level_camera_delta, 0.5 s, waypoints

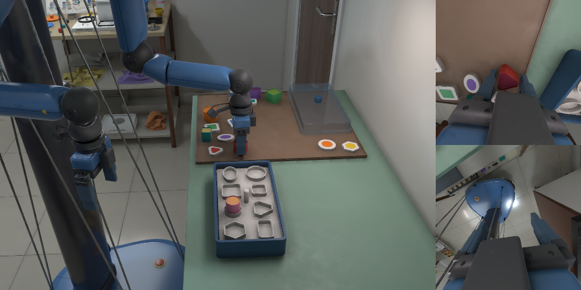R -290 627 750, 0 100 0, -23 0 -97, 94. L 50 754 1106, 0 100 0, 3 0 -100, 52. Base. Camera 793, -2 56 83, 100 3 0

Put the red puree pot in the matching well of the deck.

R500500500 L500500500500500500475 B500500500
